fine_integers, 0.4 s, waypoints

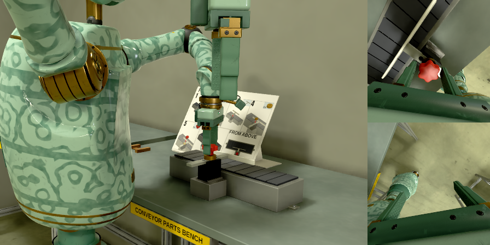R 322 -498 390, 0 0 -100, 0 -100 0, 110. L 362 157 145, 1 -1 -100, -37 -93 0, 55. Base. Camera 260 -1065 442, 2 98 -18, 100 -2 2
32215,-49766,38980,31407,10,10,11000,36214,15704,14471,30818,-5859,158,5492,0,0,0

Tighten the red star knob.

32202,-49750,38983,31406,9,15,11000,36199,15656,14477,30752,6058,147,5492,0,5,-1
